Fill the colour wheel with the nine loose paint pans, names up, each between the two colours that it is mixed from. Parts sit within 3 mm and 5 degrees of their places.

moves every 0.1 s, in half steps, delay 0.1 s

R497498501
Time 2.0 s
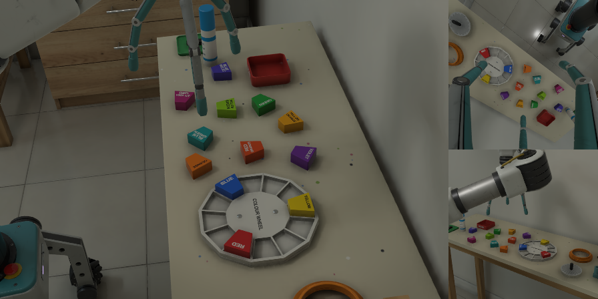C541 R481627443500600500479500598175t500404700i583548700m417548700e429568372

R498498503t500506500i495497500m505497500
R499498506500498500500t500512500i490494500m510494500
R500502516500494500500t500512500i490494500m510494500
R502506529500488500500t500511500i491495500m509495500
R506510542500482500500t500511500i490495500m510495500
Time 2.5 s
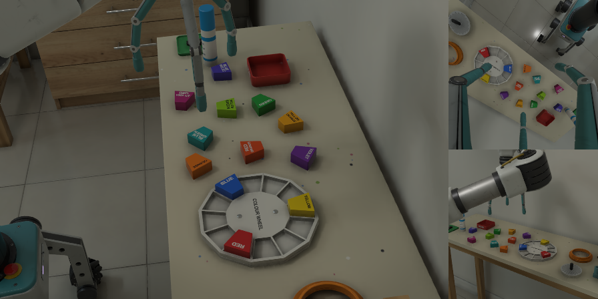C541 R481627444500600500478500597157t500415700i573542700m427542700e430567373

R510514556500476500500t500511500i491495500m509495500
R510518563500472500500t500511500i491495500m509495500
R511522566501472498500t500511500i491494500m509494500
R512522564501472498500t500511500i491494500m509494500
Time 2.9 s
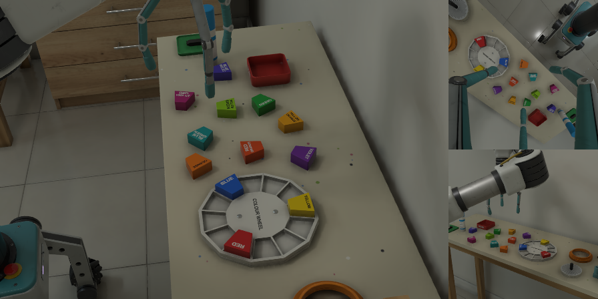C541 R483630452499600500465500594130t500430700i562536700m438536700e435567379

R512524564501472498500t500511500i490494500m510494500
R512526564500470500500t500511500i490495500m510495500
R512528564500470500500t500511500i490495500m510495500
R510530563501470498500t500512500i490494500m510494500
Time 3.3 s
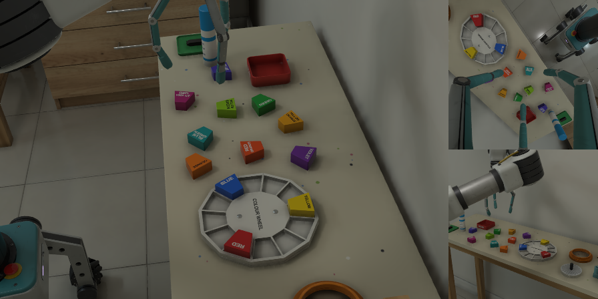C541 R486635463500600500449500586100t500445700i550528700m450528700e440568387

R511530561501472498500t500512500i490494500m510494500e527508550
R509532560501472498500t500512500i490494500m510494500
R510534559500472500500t500505500i489494500m511494500
R508540555500472500500t500505500i495497500m505497500
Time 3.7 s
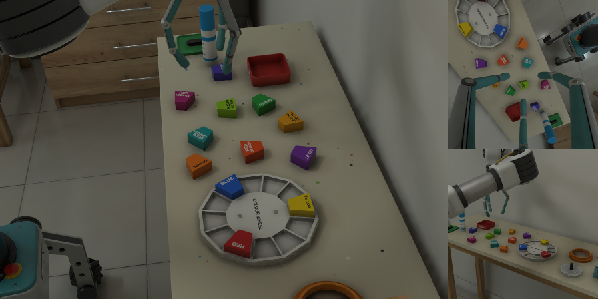C541 R488640474500600500435500576071t500460700i537521700m463521700e445569396

R509544553500470500500t500504500i496498500m504497500
R508544551501470498500t500509498i492495498m508495498
R506546550501470498500t500501500i499499500m501499500
R507550545501472498500i501500500m499501500
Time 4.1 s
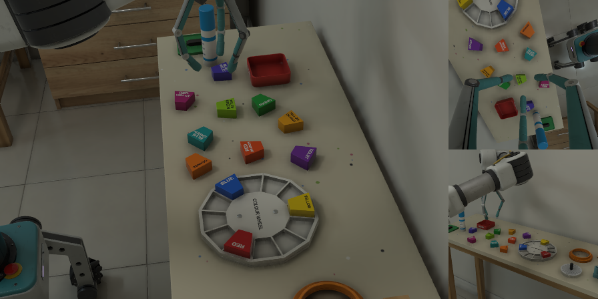C541 R490648483499600500422500563053t500467699i529517699m471516699e450573404

R507556541501472498500i503502501
R505558532501474498500
R504560525501478498500
R501558519500484500500
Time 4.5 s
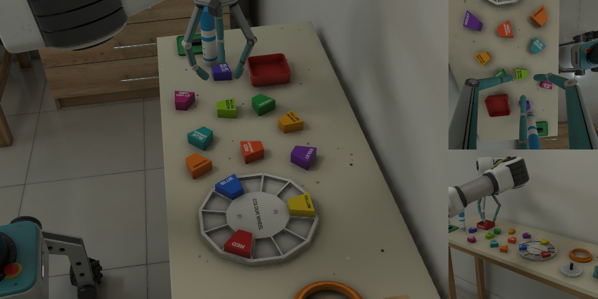C541 R492658490500600500413500549055t500466700i529517700m470517699e453578410

R500552512500490500500
R499538506500494500500
R498522503
R496510502
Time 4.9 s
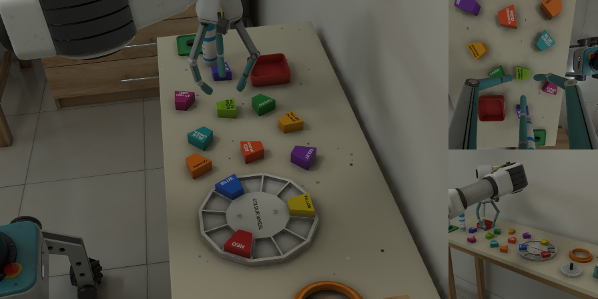C541 R492667493500600500409500542055t500466700i530517700m470517699e454583413

hold
R497500501
hold
hold
hold
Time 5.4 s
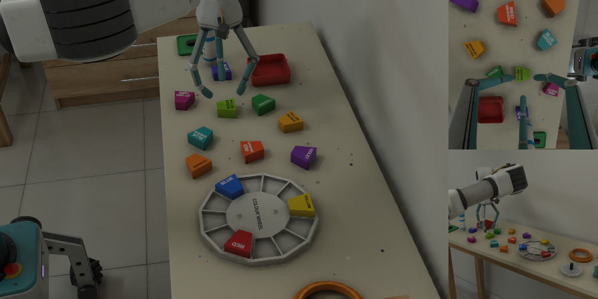C541 R492669493500600500409500542055t500466700i530517700m470517699e455584413

hold
hold
hold
R497496501
R496494502
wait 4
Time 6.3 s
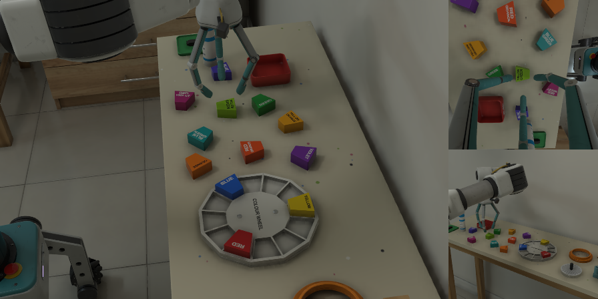C541 R492669493500600500409500542055t500466700i530517700m470517699e455583413

R497504501
R497512501
R498524499498500499500
R500530500
R499534502
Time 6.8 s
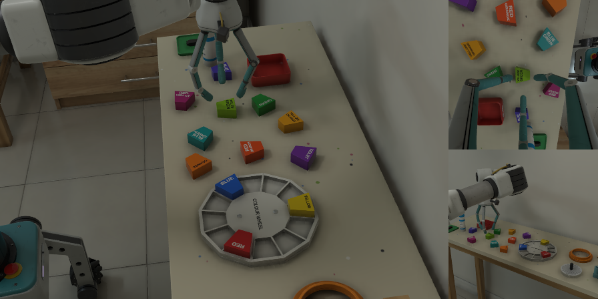C541 R492672493500600500409500542055t500466700i530517700m470517699e455584413

R499532502e503512502
R497524501501500498500
R497516501t500503500i497498500m502499500
Rt500509500i492496500m507496500
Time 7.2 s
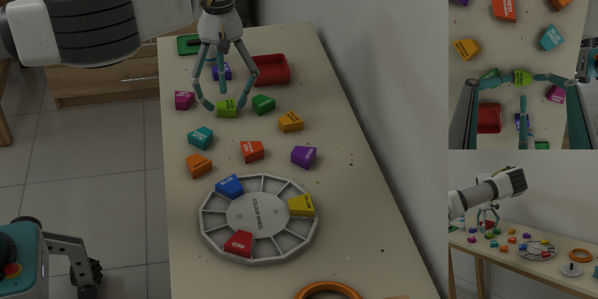C541 R492677493500600500409500542055t500466700i529517700m470517699e455586414

Rt500502500i498499500m502499500
Rt500505499i494496499m506496499
Rt500504499i495496499m505497499
Rt500506499i494496499m506497499
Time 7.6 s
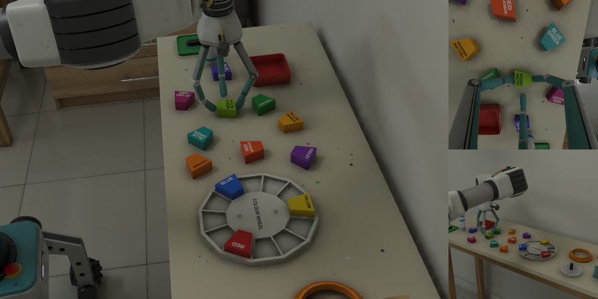C541 R492678493501600500409501542043t500472699i524514700m476514699e455587413

R499494502
R499478502i495495499m502499500
R497458501
R498444495500498500500i496494498
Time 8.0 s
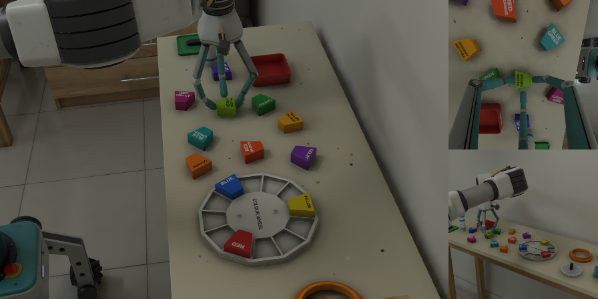C541 R492676493501600500409500542038t500473699i522515700m481511698e455586413

R503440486498496499500
R514448460499490497500
R525460431501482494500
R536474396502474492500
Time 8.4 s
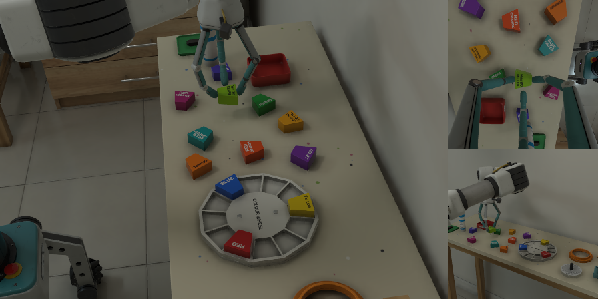C541 R494667489501600500408501538037t500473699i522515699m481511698e454582411

R545486372501468489500
R549494360501466489500
R552496355501464489500e455516396
R552496355503464490500e451518401
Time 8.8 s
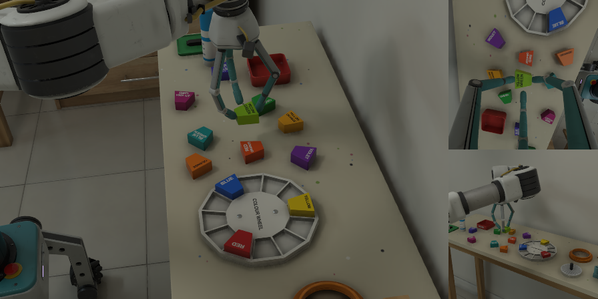C541 R502665467507600502402507520037t500473699i522515699m481511698e448583394

R553498353503464490500e450520410
R552502359504466489500e451528417
R547508368503468490500e456528431
R538514397502474492500
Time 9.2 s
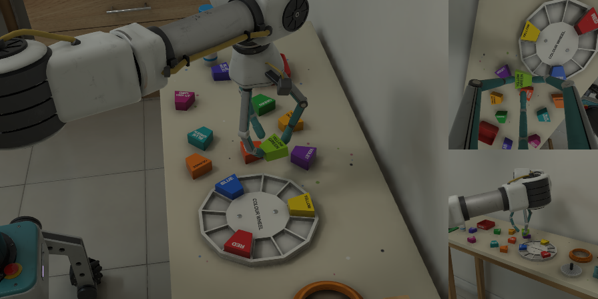C541 R512665442512599507401512500037t500473699i522515699m481511698e440586377

R526518425501480494500
R514522460i497494499
R505520482
R499516497
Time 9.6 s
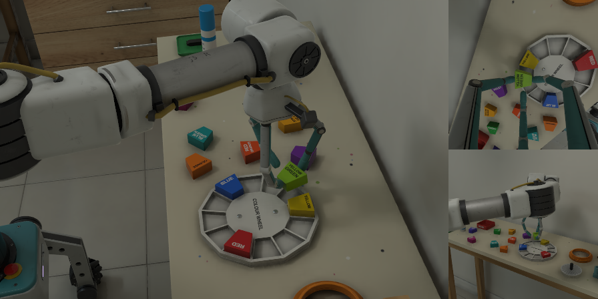C541 R517669429514598510402515489038t500473699i523514699m481511698e435590370

R497510501
hold
hold
hold
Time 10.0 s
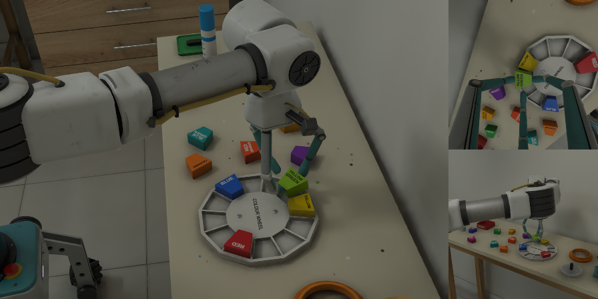C541 R517671429514598510402515489038t500473699i523514699m481511698e435591369

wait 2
R498502503503500499500
R498508503
R496514502
R497514501
R494510499
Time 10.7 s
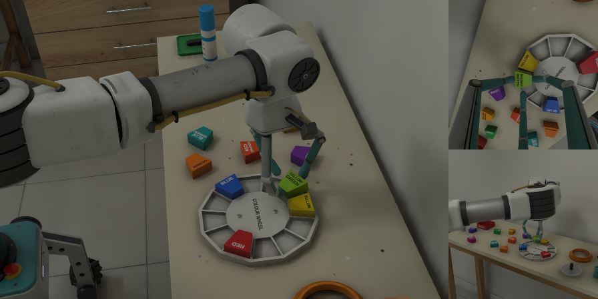C541 R518673429515598511402516489038t500473699i523514699m481511698e434592369

R492504498
R496504500494500506500
R501504503490500513500
R507506508484500521500
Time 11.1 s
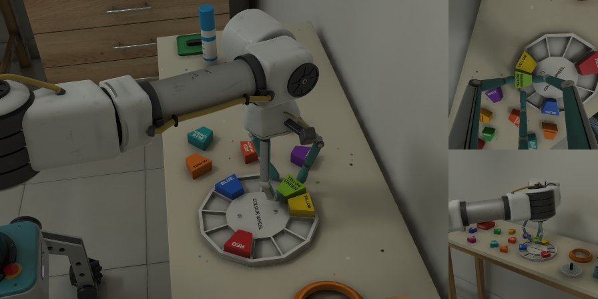C541 R517675428513599510402514489038t500473699i523514699m481511698e434592369

R508506509483500522500
R504502509486500517500
hold
hold
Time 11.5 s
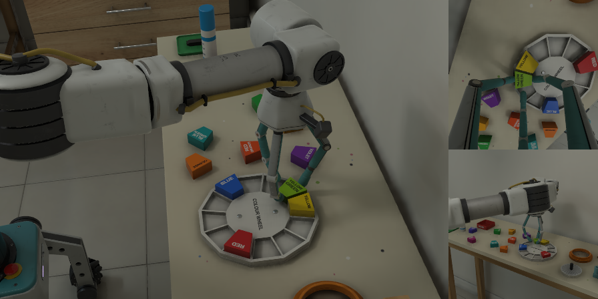C541 R518676429501600501401501488038t500473699i523514699m481511698e442592379

hold
hold
Rt500503499i497495499
R497494501t500501500i499498500
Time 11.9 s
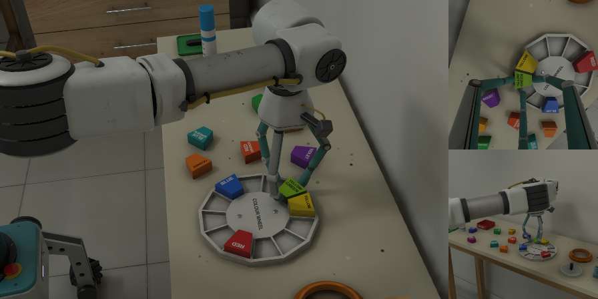C541 R517676429500600500401500488038t500473699i523514699m481511698e443592380

Rt500499500i501500500
R497490501t500499500i501501500m499501500
R499480502t500498500i502501500m498501500
R498468503t500498500i502501500m497502500
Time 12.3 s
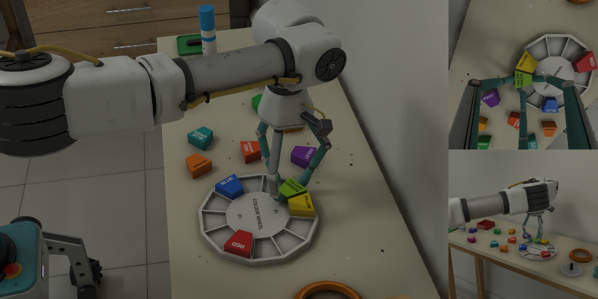C541 R517676429500600500401500488040t500472700i525515700m481511698e443591380

R500460509500496500500t500495500i505502500m493504500
R500458521500488500500i504502500m492504501
R506464554500468500500
R513474590500448500500m497502501
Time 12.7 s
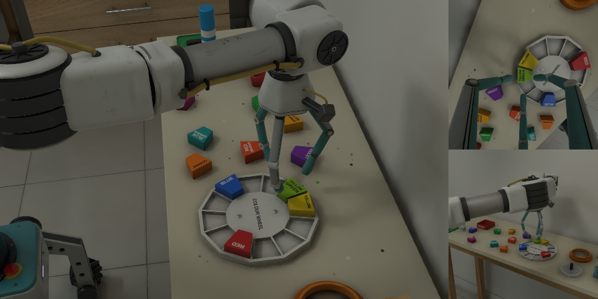C541 R518670431500600500401501484053t500467700i529517700m473515699e443589381

R519488633498424499500e550496598
R522502655498408499500m499501500
R523512662498406499500
R520518647500412500500
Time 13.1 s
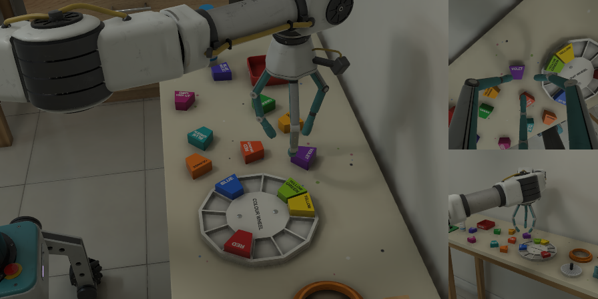C541 R522668453500600500419500442055t500466700i529517700m471517700e450588395

R516520610500434500500
R510520572501456498500
R504516534501478498500
R499512513
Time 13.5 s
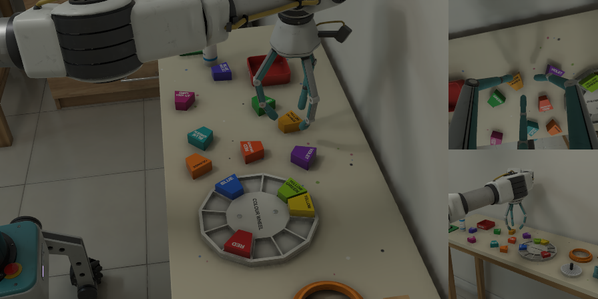C541 R525672472500600500446500416055t500466700i529517700m471517700e456591413

hold
hold
hold
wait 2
R499502502
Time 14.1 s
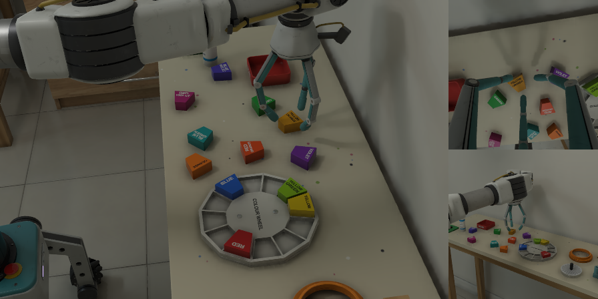C541 R525673472500600500448500415055t500466700i529517700m471517700e456593414

R499510502
R499518502
R497520501
R497516501
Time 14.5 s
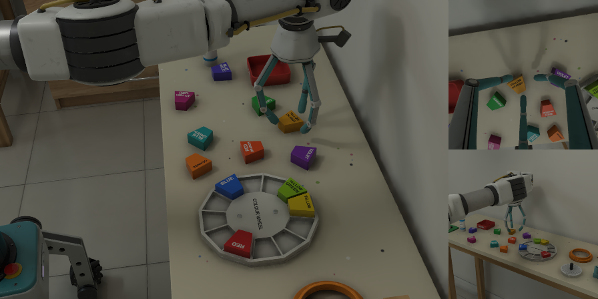C541 R525676472500600500448500415055t500466700i529517700m471517700e456593415

R497510501t500503500i497498500m502498500
R497504501t500508500i492495500m507496500
Rt500502499i497498499m502499499
Rt500505499i494496499m506496499
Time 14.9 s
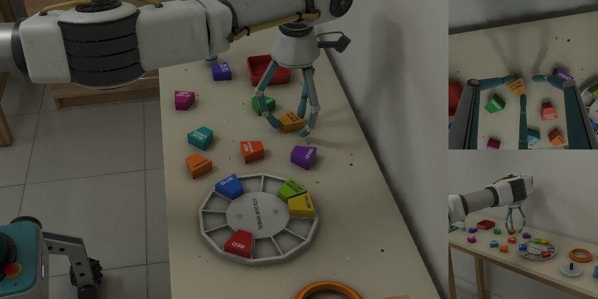C541 R525678472500600500448500415044t500472700i524514700m475515700e457595415

Rt500500501i497498500m500499500
Rt500502500i497498500m503498500
R497494501t500503499i497498499m504497499
R497478501t500506499i496498499m506496499
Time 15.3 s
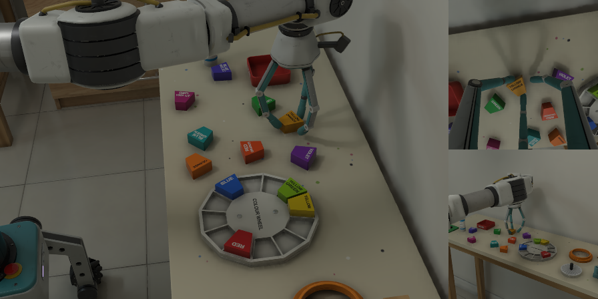C541 R525678472500600500448500415041t500472699i521512699m476514699e457595415

R497458501t500505499i496498499
R497442494499504497500
R495440481499508497500m504494499
R492448445502522497500
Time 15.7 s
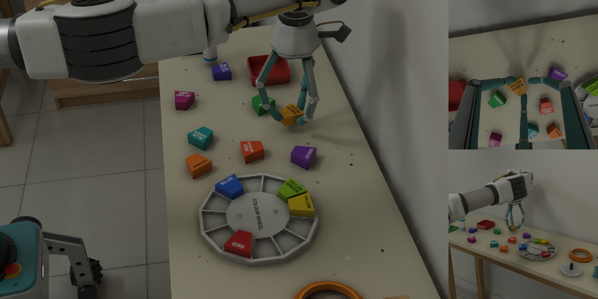C541 R525671472501600500447500415036t500474699i517510698m477515699e456592414

R490460405503536495500
R485474360503554490500e456482374
R483486332502566488500e442488359
R480494316502572488500e430494357
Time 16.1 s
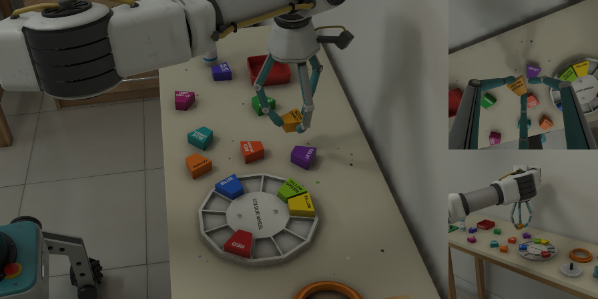C541 R524665454505600501429504430036t500473699i517510698m477515700e452588400

R478498315502574488500e424502367
R479504322500572488500e426508387
R482508338498568487500e434508410
R485516372496554491500
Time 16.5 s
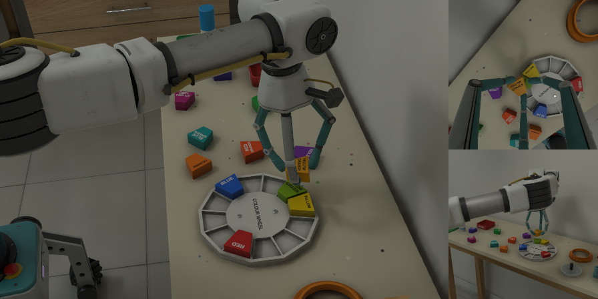C541 R521666422513599498406512467036t500473699i517510698m477515700e439587376

R490520409497538494500
R494522450498522496500
R497522477
R497516494
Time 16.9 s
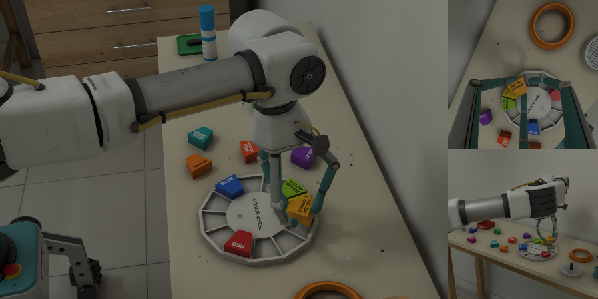C541 R520670406516598494402515489036t500473699i517510698m477515700e431588366

R497510501
R496506502
hold
hold
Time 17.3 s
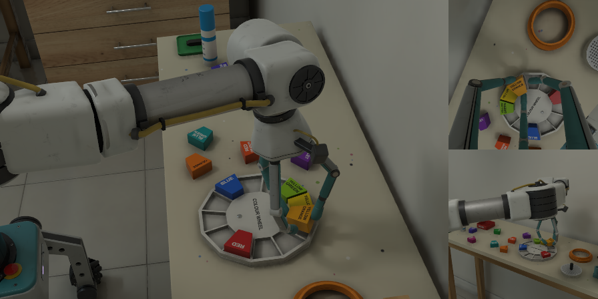C541 R520672405516598493402515489036t500473699i517510698m477515700e431590366

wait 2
R498498503499502502500
R500502504
R500506504501502503500
R496510502m503493498
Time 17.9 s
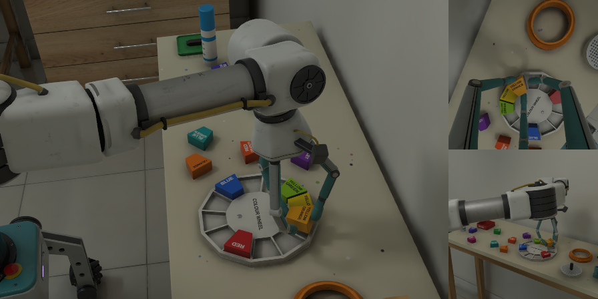C541 R520672406515599493402515490036t500473699i517510698m477515700e432590366

R494508503
R491504504499500502500
R494502503502500508500
R499504502506500515500
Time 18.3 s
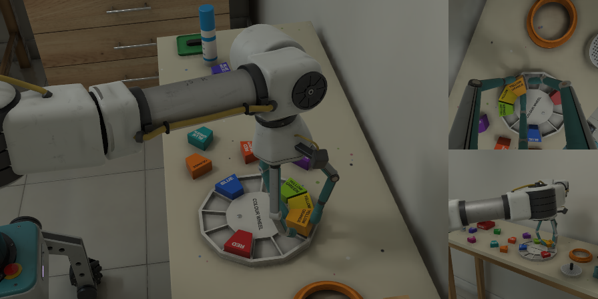C541 R520675406514599493401514491037t500473699i517510698m476514699e432590367

R508506498510500522500
R509506496511500525500
R507502499508500518500
R502500501504500509500
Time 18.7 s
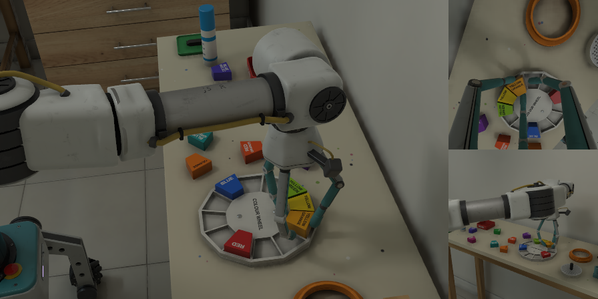C541 R520676406503600498400503491037t500473699i517510698m476514699e436592371

hold
hold
hold
R497496501t500502500m502497500
